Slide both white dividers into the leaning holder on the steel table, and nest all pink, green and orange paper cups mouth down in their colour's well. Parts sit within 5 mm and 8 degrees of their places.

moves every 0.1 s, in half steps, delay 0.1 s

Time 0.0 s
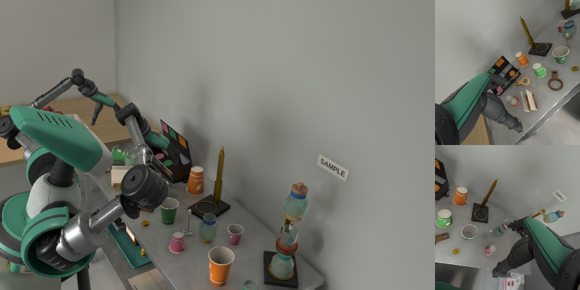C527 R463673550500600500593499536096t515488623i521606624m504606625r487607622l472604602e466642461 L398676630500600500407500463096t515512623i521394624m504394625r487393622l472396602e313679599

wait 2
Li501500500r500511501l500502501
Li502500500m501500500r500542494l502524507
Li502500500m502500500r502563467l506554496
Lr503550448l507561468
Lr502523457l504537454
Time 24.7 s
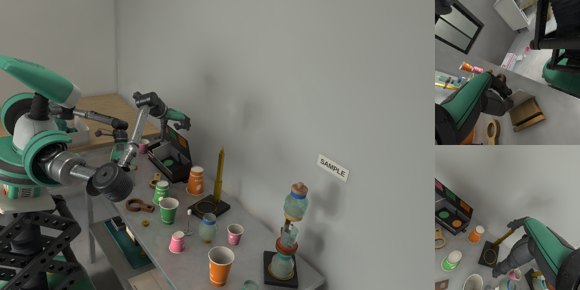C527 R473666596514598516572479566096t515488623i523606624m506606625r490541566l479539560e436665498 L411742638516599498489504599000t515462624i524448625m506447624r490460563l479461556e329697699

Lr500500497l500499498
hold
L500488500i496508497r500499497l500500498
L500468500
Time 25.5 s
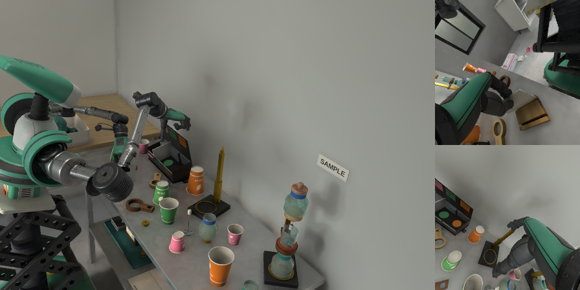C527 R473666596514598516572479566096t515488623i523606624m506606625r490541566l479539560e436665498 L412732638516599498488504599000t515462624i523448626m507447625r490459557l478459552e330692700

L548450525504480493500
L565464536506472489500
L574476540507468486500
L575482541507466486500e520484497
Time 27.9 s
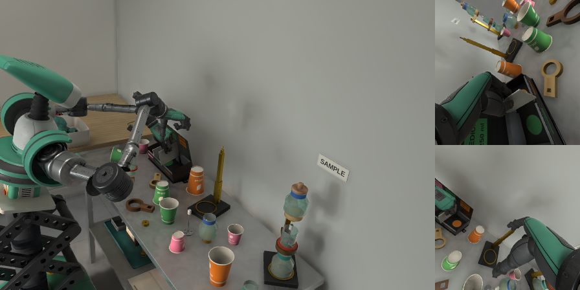C527 R473666596514598516572479566096t515488623i523606624m506606625r490541566l479539560e436665498 L459727674533592523433506574000t515462624i523449626m507447625r490458556l478458551e346690695

L503496508499510497500
L497500510498514499500
L497500510498514499500
L497498505498510499500
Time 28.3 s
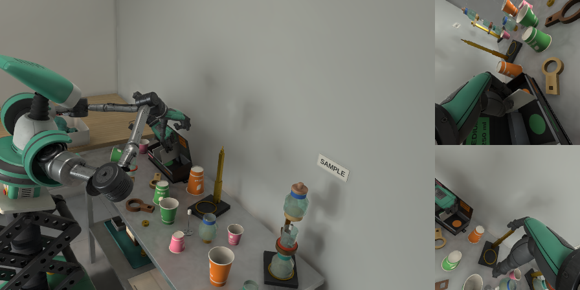C527 R473666596514598516572479566096t515488623i523606624m506606625r490541566l479539560e436665498 L459727676535592519439507579000t515462624i523448626m507447625r490458556l478458551e347691694

hold
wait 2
L499500502
hold
L501502503
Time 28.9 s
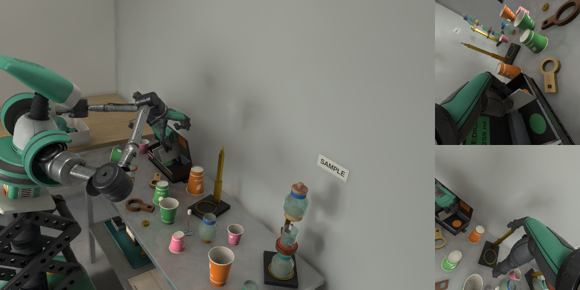C527 R473666596514598516572479566096t515488623i523606624m506606625r490541566l479539560e436665498 L459727676536592517441508581000t515462624i523448626m507447625r490458556l478458551e347691694

L502504501
L502506501
L502508501
L501510503
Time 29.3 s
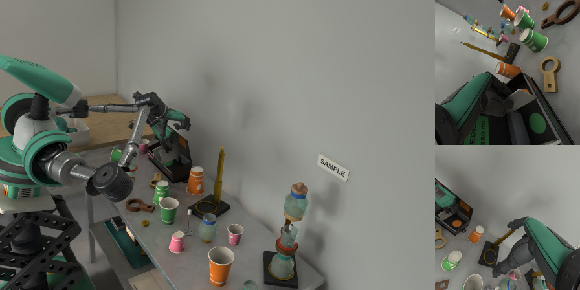C527 R473666596514598516572479566096t515488623i523606624m506606625r490541566l479539560e436665498 L459728677536592517441508581000t515462624i523448626m507447625r490458556l478458551e347692694

L502510501t503484495m499506497r499499500
L502510501
L502510501
L502510501
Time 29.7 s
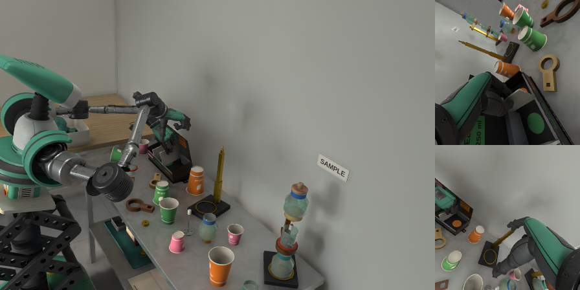C527 R473666596514598516572479566096t515488623i523606624m506606625r490541566l479539560e436665498 L460730677536592517441508581000t515462624i523448626m506447625r490457556l478458551e347693693

L502510501
L502510501e503498499
L502510501e503498499
L504510502e503500499
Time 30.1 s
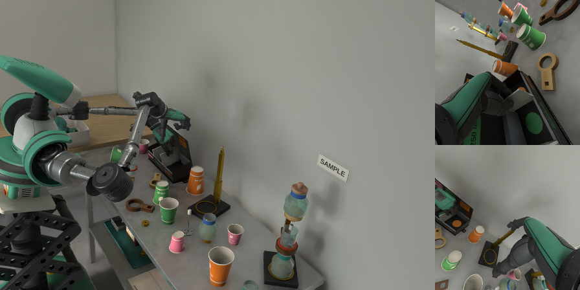C527 R473666596514598516572479566096t515488623i523606624m506606625r490541566l479539560e436665498 L460733677536592517441508581000t515462624i523448626m506447625r490457556l478458551e348693693

L502512501
L502510501
L501508503
L501510503
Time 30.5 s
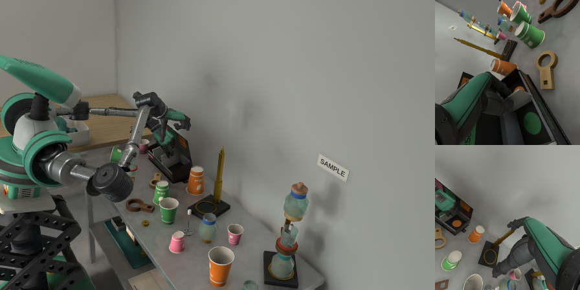C527 R473666596514598516572479566096t515488623i523606624m506606625r490541566l479539560e436665498 L461735678536592517441508581000t515462624i523448626m506447625r490457556l478458551e348694693

L502510501
L502510501
L502506501
hold
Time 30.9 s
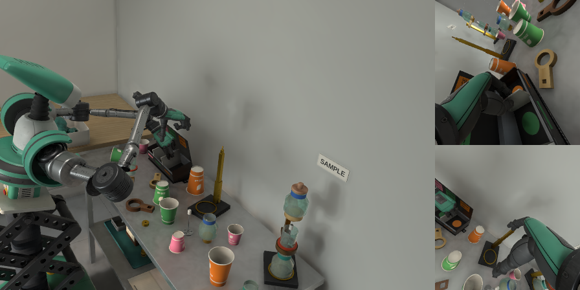C527 R473666596514598516572479566096t515488623i523606624m506606625r490541566l479539560e436665498 L461737678536592517441508581000t515462624i523448626m506447625r490457556l478458551e349695692

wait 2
L500500500t502490496i499506498m500504498
L500496500t500498499i500501499m500501499
Lt500501500i500499500m500499500
L498490499t500501500i499498500m500499500
L495476497t500502500i499498500m500498500
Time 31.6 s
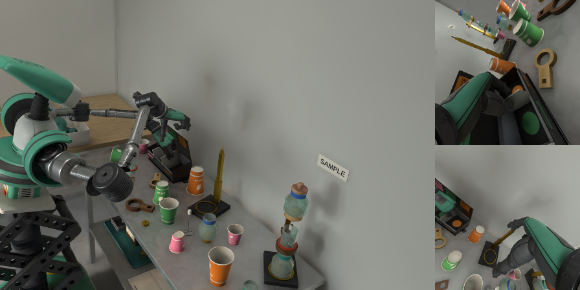C527 R473666596514598516572479566096t515488623i523606624m506606625r490541566l479539560e436665498 L462737678536592517441508581002t515463624i524447626m506446625r490457556l478458551e349695692

L491464495t500502500i500498500m500498500
L492464494t500506500i500491500m500493500r500501502l500501501
L492470494t500505500r500500504l501503503
L495482497t500503500m500495500r500501504l500501504
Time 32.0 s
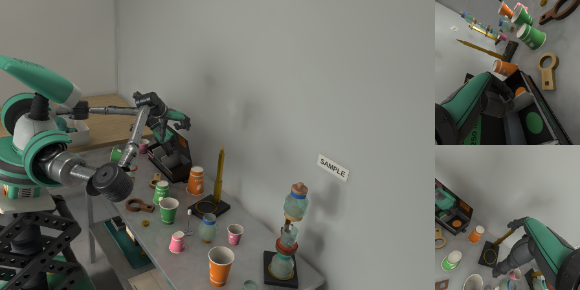C527 R473666596514598516572479566096t515488623i523606624m506606625r490541566l479539560e436665498 L460731677536591517441508581008t515466624i523443626m506443625r490457557l478458551e348693694

Li500498500r501503504l500501503
L500500500r500502504l501501505
Lr500502504
Rt500503501i500494501m500497500 Lr500500502l501500504
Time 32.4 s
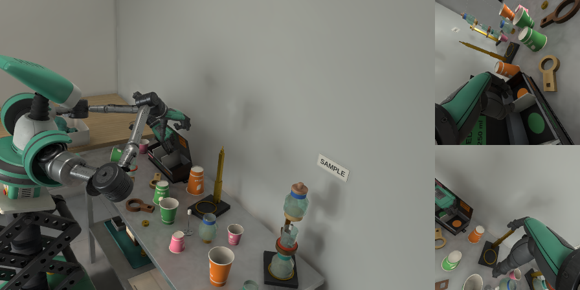C527 R473666596514598516572479566096t515488623i523606624m506606625r490541566l479539560e436665498 L460729677536592517441508581017t515469624i523437626m506438625r490460563l478461557e347692694

R504498497t500508501i500492501m500492500 Lr500500502l500500502
R507496495t500510501i501493501m500490500
Rt500505500i501495500m500495500
Ri500499500m501500500
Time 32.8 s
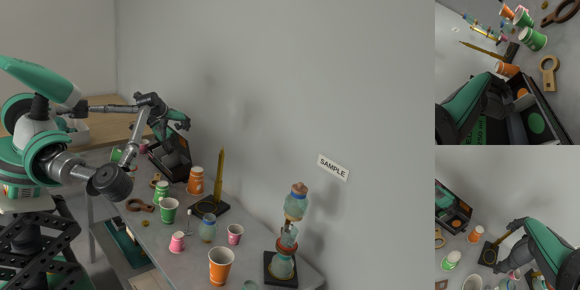C527 R474666596514598516572479566088t515495624i523598625m506599625r490541566l479539560e436665498 L460729677536592517441508581017t515469624i523437626m506438625r490460565l479461560e347692694

Rt500508501i500495500m500496500r500500499l500500499
Rt500502500i500499500m500498500r500499500l500500499
Rt500507501i500497500m500497500r500500499
R499498502502500501500t500497500i500502500m500501500r500500501l500500501
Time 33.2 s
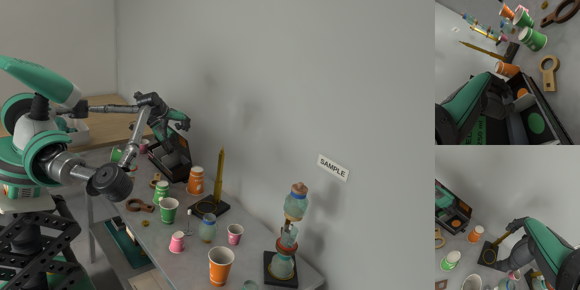C527 R474666596514598516572479566079t515501625i524594626m506595625r490540566l479539559e436665498 L460729677536592517441508581017t515469624i523437626m506438625r490460565l478461560e347692694

R495500506504500505500m500501500
R491502513509498509500m500501500
R484504521514496516500m500499500
R481502528518496521500m500499500r500500499
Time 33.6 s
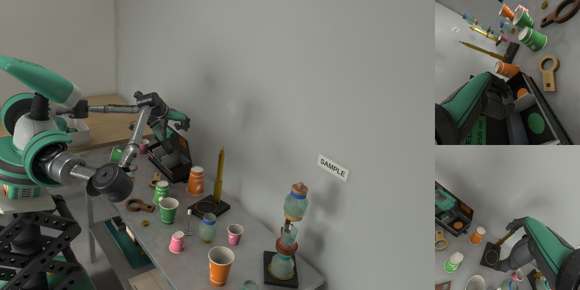C527 R473666598509597521572479566082t515499625i524595626m506596625r490540567l479539560e436665498 L460729677536592517441508581017t515469624i523437626m506438625r490460565l478461560e347692694

R475500535525498526500e509512505
R470498541528498533500e509516505
R466496543533498540500e506520505 Le498502499
R465488545537498546500e506522505
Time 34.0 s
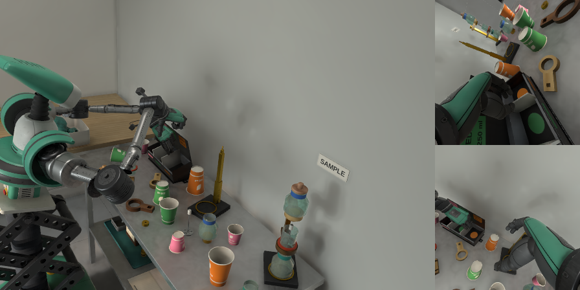C527 R467666605492593535575482564082t515498625i524595626m506595625r490540566l479539560e437667499 L460729677536592517441508581017t515469624i523437626m506438625r490460565l478461560e347692694

R464478544540498552500e504522502 L500498500
R466470543545500561500e504524505
R473460540545504569500e504526505
R481452533546504576500e502526501
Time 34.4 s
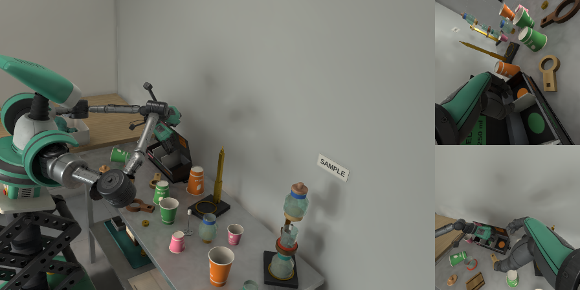C527 R458661616459569559579494561082t515498625i524595626m506595625r490540566l479539560e438672500 L460729677536592517441508581017t515469624i523437626m506438625r490460565l478461560e347692694

R494442524550506582500e500530500
R511434513551508589500e500534500
R531434500550510596500e498538499
R556436488551512601500e494538495
